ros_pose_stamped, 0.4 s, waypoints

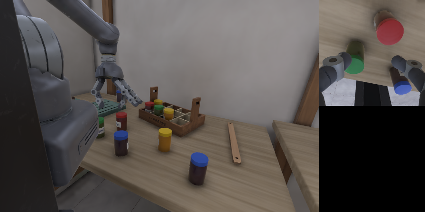R 435 -65 135, -16 -4 -99, -21 -97 7, 63, tips 0 -44 176, 30 122 159, 0 42 178, -30 122 160. Base. Camera -227 -222 364, 94 -8 -33, -7 -100 5
pose: {position: {x: 0.4353, y: -0.0649, z: 0.1352}, orientation: {x: 0.991, y: -0.110, z: -0.076, w: 0.027}}
gripper: {position: 0.0633}
thumb: {thumb_x: 0.0000, thumb_y: -0.0444, thumb_z: 0.1756}
index: {index_x: 0.0303, index_y: 0.1220, index_z: 0.1595}
middle: {middle_x: 0.0000, middle_y: 0.0422, middle_z: 0.1779}
ring: {ring_x: -0.0303, ring_y: 0.1217, ring_z: 0.1596}
base: {forward: 0.0000, left: 0.0000, turn_left: 0.000}

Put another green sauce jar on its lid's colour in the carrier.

pose: {position: {x: 0.3936, y: -0.0192, z: 0.1117}, orientation: {x: 0.986, y: -0.130, z: -0.101, w: 0.023}}
gripper: {position: 0.0637}
thumb: {thumb_x: 0.0000, thumb_y: -0.0444, thumb_z: 0.1757}
index: {index_x: 0.0303, index_y: 0.1252, index_z: 0.1563}
middle: {middle_x: 0.0000, middle_y: 0.0428, middle_z: 0.1779}
ring: {ring_x: -0.0303, ring_y: 0.1247, ring_z: 0.1566}
